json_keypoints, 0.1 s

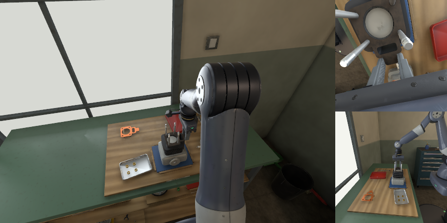R 498 -76 162, -1 0 -100, 100 1 -1, 27. Base. Camera 23 133 758, 73 -18 -65, -24 -97 0
{"arm": {"points": [499.1, -76.4, 282.3, 474.7, -76.4, 162.5, 521.8, -76.1, 162.1]}, "base": [0.0, 0.0, 0.000]}

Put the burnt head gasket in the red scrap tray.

{"arm": {"points": [498.7, -76.9, 285.2, 487.8, -76.8, 165.3, 507.8, -76.6, 165.2]}}
